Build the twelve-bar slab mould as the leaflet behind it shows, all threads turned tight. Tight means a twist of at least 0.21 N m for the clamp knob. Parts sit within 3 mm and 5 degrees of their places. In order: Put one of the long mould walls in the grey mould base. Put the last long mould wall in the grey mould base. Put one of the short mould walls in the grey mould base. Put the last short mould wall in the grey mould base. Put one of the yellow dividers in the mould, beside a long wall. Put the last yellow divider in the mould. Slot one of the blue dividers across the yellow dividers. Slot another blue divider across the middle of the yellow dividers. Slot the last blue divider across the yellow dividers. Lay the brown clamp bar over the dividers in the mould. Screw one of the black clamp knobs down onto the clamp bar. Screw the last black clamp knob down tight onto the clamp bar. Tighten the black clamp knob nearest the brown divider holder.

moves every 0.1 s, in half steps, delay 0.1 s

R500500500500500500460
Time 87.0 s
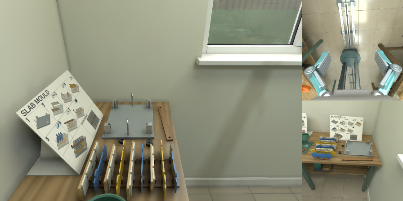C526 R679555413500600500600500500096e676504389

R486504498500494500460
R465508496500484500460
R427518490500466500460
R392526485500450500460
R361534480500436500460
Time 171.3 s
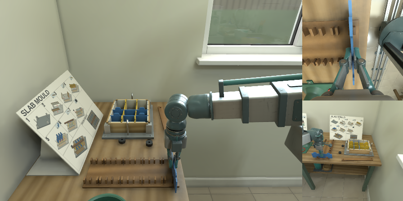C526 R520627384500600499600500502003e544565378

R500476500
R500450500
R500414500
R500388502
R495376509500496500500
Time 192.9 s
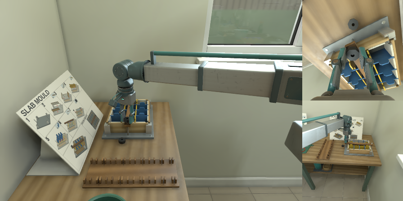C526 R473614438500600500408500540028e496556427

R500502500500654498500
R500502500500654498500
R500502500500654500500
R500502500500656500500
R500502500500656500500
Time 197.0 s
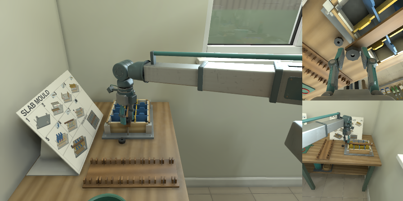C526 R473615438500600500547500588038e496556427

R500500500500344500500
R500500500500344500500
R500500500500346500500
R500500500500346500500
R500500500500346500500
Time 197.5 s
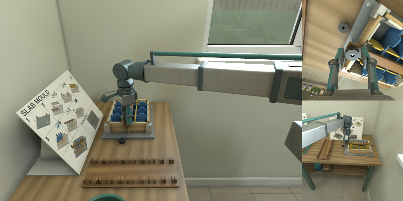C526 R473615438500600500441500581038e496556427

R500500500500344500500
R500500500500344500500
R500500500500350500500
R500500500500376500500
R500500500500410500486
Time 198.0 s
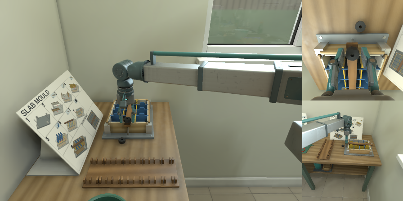C526 R473615438500600500401500484038e495556427

hold
R500500500500490500500
R500500500500546500500
R500500500500596500500
R500500500500632500500
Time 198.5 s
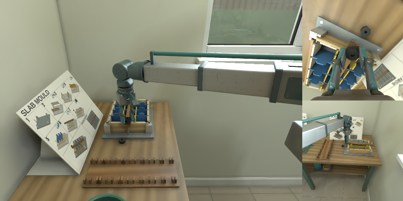C526 R473615438500600500412500453029e495556427

R500500500500648500494
R500500500500652500500
R500500500500654500500
R500500500500654500500
R500500500502656500500
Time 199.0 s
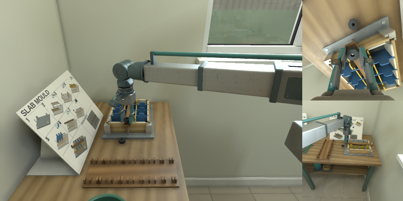C526 R473615438500600500413500550029e496556427

R498500500502656500500
R498500500500656500500
R498500500500656500500
R498500500500654500500
R498500500502654500500
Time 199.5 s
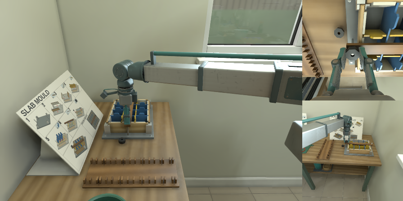C526 R473615438500600500506500600029e496556427

R498500500502654500500
R498500500500656500500
R498500500500656500500
R498500502500656500500
R498500502500656500500
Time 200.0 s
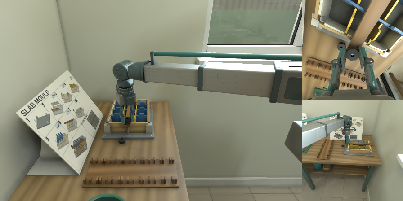C526 R473615437500600500592500539029e496556427

R500500502500656498500
R500500500500654498500
R500500500500654498500
R500500500500654498500
R500500500500656500500
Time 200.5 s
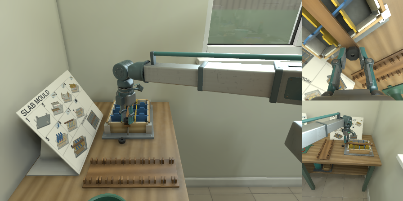C526 R473615437500600500576500435029e496556427

R500500500500650500500
R500500500500624500500
R500500500500590500500
R500500500500552500500
hold
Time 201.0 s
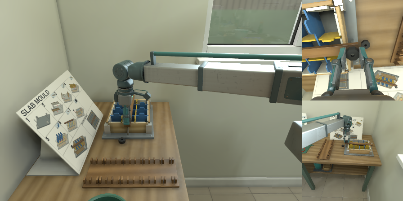C526 R473615438500600500489500401029e496556427

hold
hold
hold
R500500500500496500510
R500500500500490500509
R500500500500466500500
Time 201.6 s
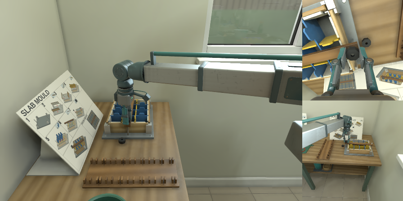C526 R473615438500600500479500402029e496556427

R500500500500440500500
R500500500500404500500
R500500500500378500500
R500500500500362500500
R500500500500354500500
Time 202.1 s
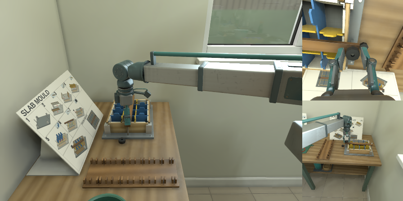C526 R473615438500600500517500401038e496556427

R500500500500352500500
R500500500500352500500
R500500500500352500500
R500500500500352500500
R500500500500352500500
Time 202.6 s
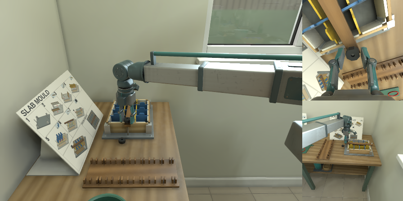C526 R473615438500600500597500475038e496556427

R500500500500352500500
R500500500500354500500
R500500500500354500500
R500500500500352500500
R500500500500352500500
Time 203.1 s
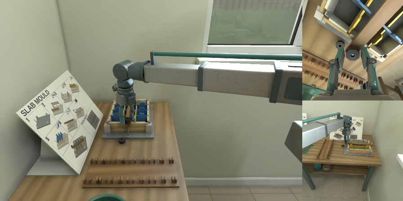C526 R473615438500600500570500572038e496556427

R500500500500352500500
R500500500500352500500
R500500500500352500500
R500500500500352500500
R500500500500352500500
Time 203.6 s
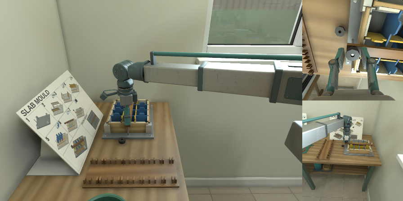C526 R473615438500600500471500596038e496556427

R500500500500352500500
R500500500500352500500
R500500500500352500500
R500500500500354500500
R500500500500358500500
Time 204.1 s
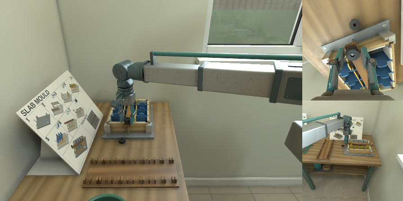C526 R473615438500600500402500522038e495556427

R500500500500382500500
R500500500500412500487
hold
R500500500500486500500
R500500500500526500500
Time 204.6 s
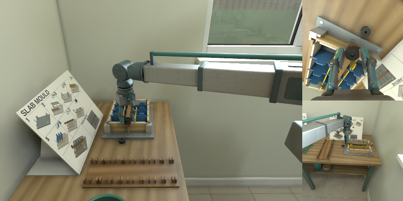C526 R473615438500600500415500447038e495556427

R500500500500560500500
R500500500500596500500
R500500500500624500500
R500500500500640500494
R500500500500646500500
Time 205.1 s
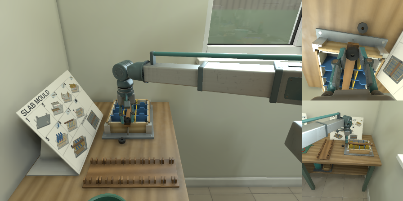C526 R473615438500600500401500488029e495556427

R500500500500646500500
R500500500500648500500
R500500500500648500500
R500500500502648500500
R498500500502648500500
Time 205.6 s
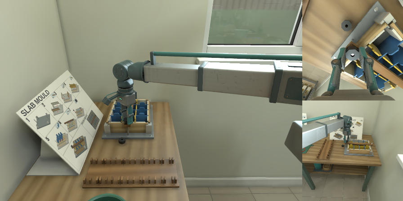C526 R473615438500600500432500573029e496556427

R498500500500648500500
R498500500500648500500
R498500500500648500500
R498500500502648500500
R498500500502648500500
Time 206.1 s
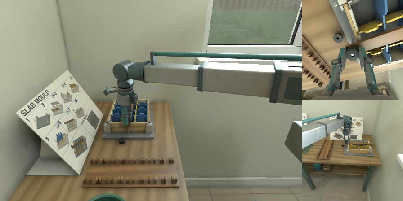C526 R473615438500600500531500595029e496556427

R498500500500648500500
R498500500500648500500
R498500502500648500500
R500500502500648500500
R500500502500648500500
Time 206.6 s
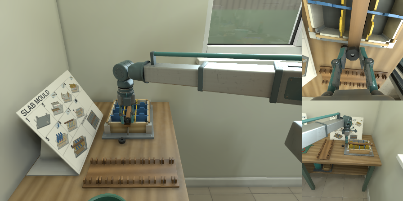C526 R473615437500600500600500509029e496556427

R500500500500648498500
R500500500500648498500
R500500500500648498500
R500500500500648500500
R500500500500642500500
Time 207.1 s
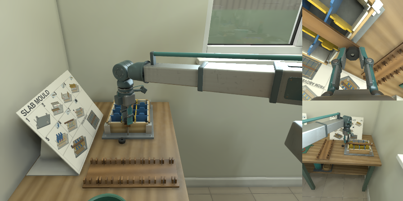C526 R473615438500600500557500418029e496556427

R500500500500618500500
R500500500500588500500
R500500500500550500500
R500500500500524500500
hold
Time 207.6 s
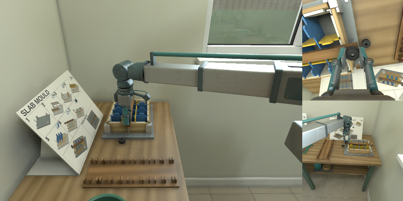C526 R473615438500600500482500402029e496556427

hold
hold
R500500500500496500510
R500500500500490500509
R500500500500466500500
